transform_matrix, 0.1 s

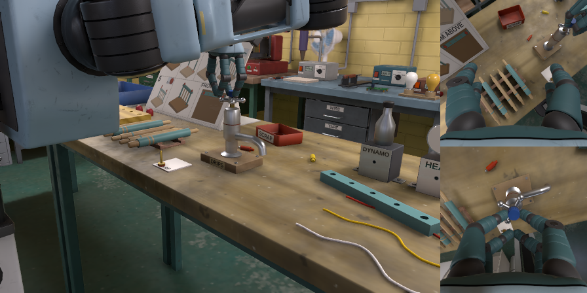R 428 -33 1038, 0 0 -100, -28 -96 0, 13, tips 18 -14 131, 19 15 131, -19 6 128, -19 -7 128. L 415 209 1115, 46 -36 -81, -62 -79 0, 112, tips 19 66 131, 19 -66 131, -19 -66 131, -19 66 131. Base. Camera -170 -652 1174, 65 69 -30, 73 -68 1
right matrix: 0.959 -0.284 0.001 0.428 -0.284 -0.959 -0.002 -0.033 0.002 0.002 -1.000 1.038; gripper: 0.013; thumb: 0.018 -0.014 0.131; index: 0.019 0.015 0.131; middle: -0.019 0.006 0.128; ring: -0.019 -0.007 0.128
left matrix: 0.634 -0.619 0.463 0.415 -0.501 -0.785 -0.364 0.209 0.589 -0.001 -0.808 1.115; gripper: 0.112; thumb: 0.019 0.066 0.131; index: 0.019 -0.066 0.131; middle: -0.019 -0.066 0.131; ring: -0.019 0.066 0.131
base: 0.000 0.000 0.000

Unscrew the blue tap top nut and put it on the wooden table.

right matrix: 0.959 -0.285 0.001 0.428 -0.285 -0.959 -0.002 -0.033 0.002 0.002 -1.000 1.040; gripper: 0.000; thumb: 0.018 -0.005 0.128; index: 0.019 0.002 0.126; middle: -0.019 0.002 0.126; ring: -0.019 -0.003 0.125
